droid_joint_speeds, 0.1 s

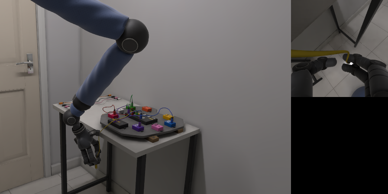R joints 57 52 -120 105 -33 -60 -70, 518 -425 675, 34 -32 -88, -90 -37 -21, 13, tips 0 -19 159, 15 17 160, -15 17 160. Torso joints 914. Base. Camera -452 -1096 1335, 88 39 -27, 42 -91 6

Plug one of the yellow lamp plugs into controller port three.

[0.00, 0.03, -0.03, 0.02, 0.06, -0.01, -0.04, 0.76, 0.000, -0.080, 0.010, 0.000, 0.080, 0.000, 0.000, 0.090, 0.000, 0.000, 0.000, 0.000, 0.00]
